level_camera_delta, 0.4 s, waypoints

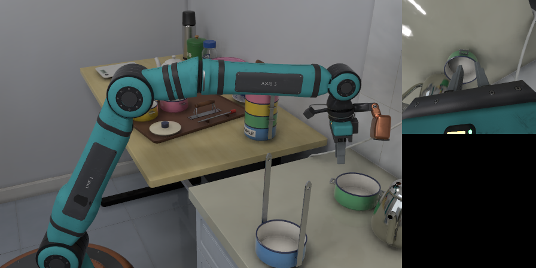R 390 633 1097, 11 99 -2, 14 0 99, 27. Base. Camera 753, 0 45 89, 100 1 0

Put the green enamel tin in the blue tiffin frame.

R544521515500487503500 B500500500
